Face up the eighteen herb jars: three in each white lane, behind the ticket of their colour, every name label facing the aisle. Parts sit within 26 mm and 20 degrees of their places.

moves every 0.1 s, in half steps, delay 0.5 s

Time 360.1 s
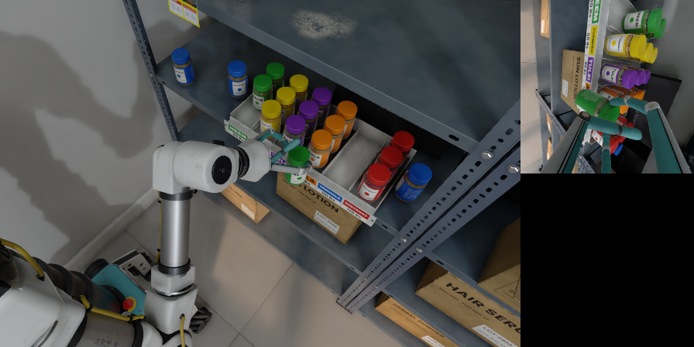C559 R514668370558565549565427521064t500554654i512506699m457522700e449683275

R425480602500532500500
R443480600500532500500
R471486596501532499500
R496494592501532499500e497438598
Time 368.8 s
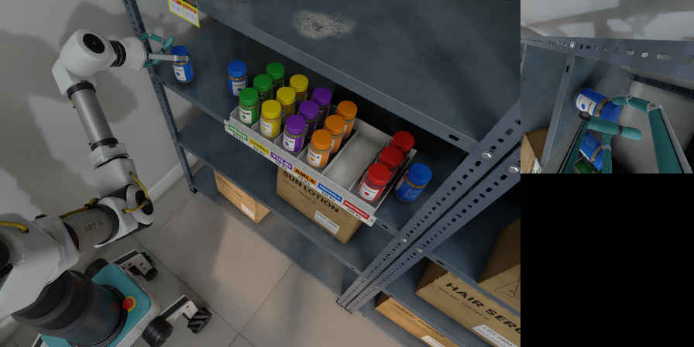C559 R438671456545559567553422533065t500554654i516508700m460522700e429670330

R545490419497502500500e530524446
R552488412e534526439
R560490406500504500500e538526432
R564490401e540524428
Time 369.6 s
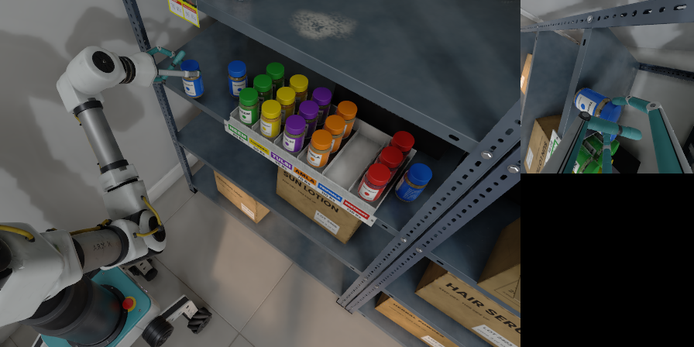C559 R451669435545560566554422533065t500554654i516508700m460522700e438678313

R591490390e551504400
R595492392499504499500e551498395
R598492392e551492389
R601494391497504500500e549484385
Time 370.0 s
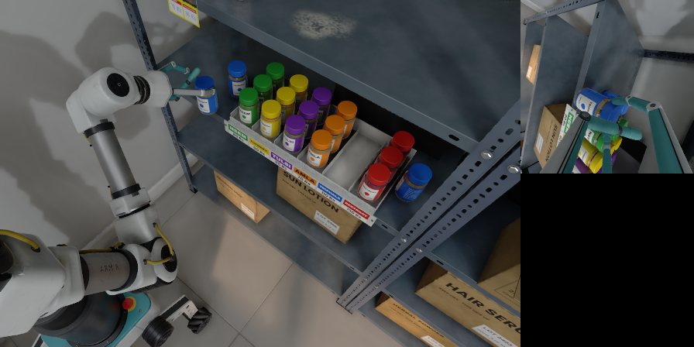C559 R463668417546560565555423532065t500554654i516508700m460522700e445681298

R603494394e548476381
R606494397499504499500e543470379
R607494403499504499500e541464380
R608494407e535460385
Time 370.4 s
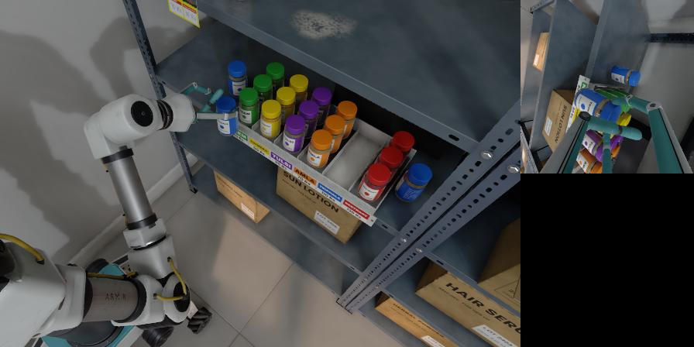C559 R480667397547561564556423532065t500554654i516508700m460522700e454681280

R607494414499504499500e530456394
R606494421e525456406
R604494432500504500500
R601496444500504500500
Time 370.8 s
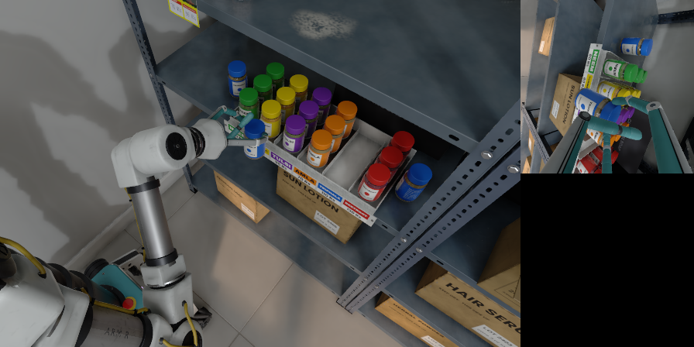C559 R498667379548561563556424532065t500554654i516508700m460522700e462677259

R596496461501504499500
R591496478500504497500
R583498498500504497500
R577498520501504499500
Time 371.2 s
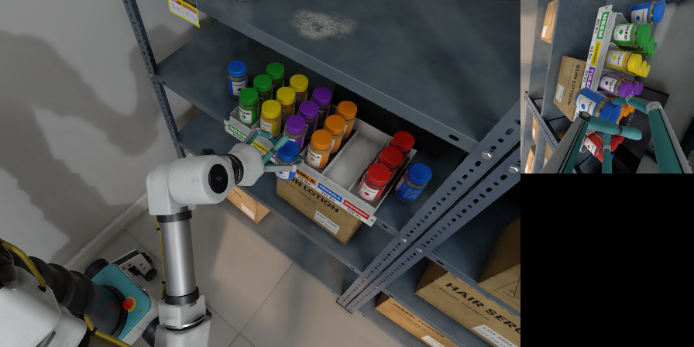C559 R517666364549562562557424531065t500554654i516508700m460522700e466669242

R568500544501504499500
R562500563501504499500
R561502578501506499500
R561504587503506497500
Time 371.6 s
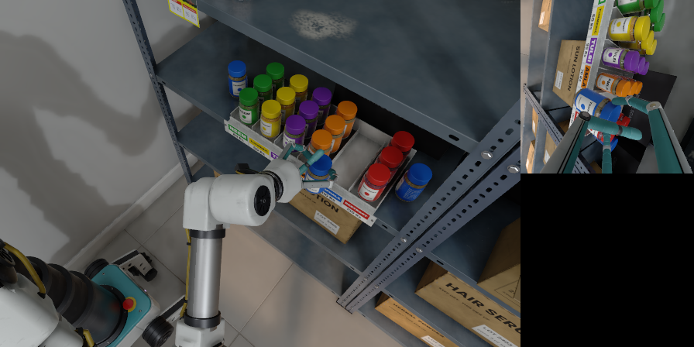C559 R534666357550562561557424530065t500554654i516508700m460522700e471665238

R561504590
R563506588503504497500
R560508583
R554510574503502497500
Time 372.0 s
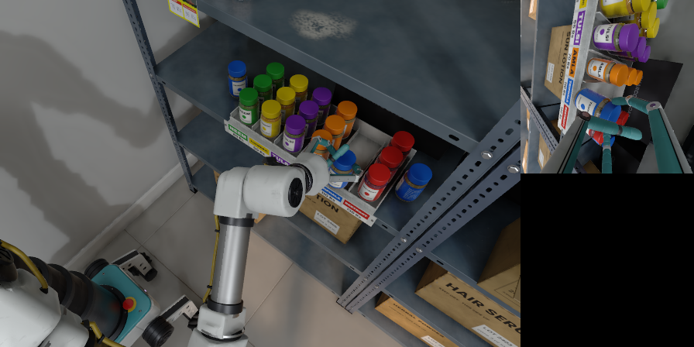C559 R547667364551561560558423528065t500554654i516508700m460522700e477664249

R545512561501502496500
R534514548
R521514530
R508510515501502499500
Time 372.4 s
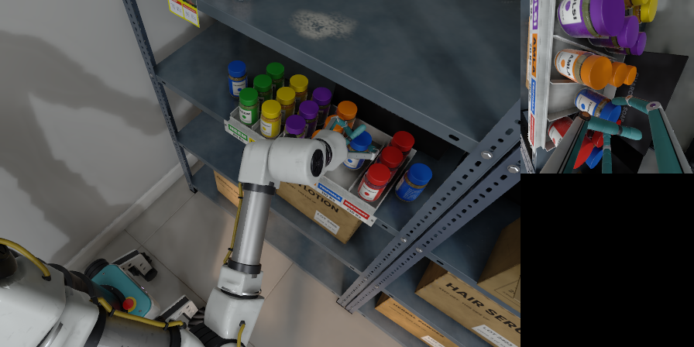C559 R559669380554560559558423526065t500554654i516508700m460522700e481664266

R500504506
hold
hold
hold
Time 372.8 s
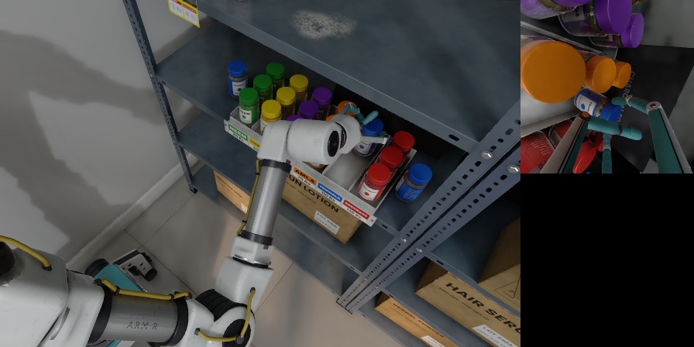C559 R567672390555559559557422525065t500554654i516508700m460522700e483663276

R497496497500498500500i506503499m489506500
Ri504502499
Ri505502499m489506500
R497498500i507504500m491506499
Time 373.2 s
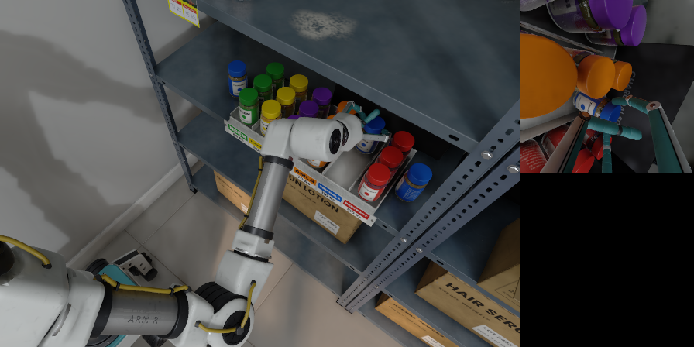C559 R568673392556558559557422524065t500554654i516508700m460522700e482663277

Ri506504501m496503500
Rm499501500
Rm502499500
hold
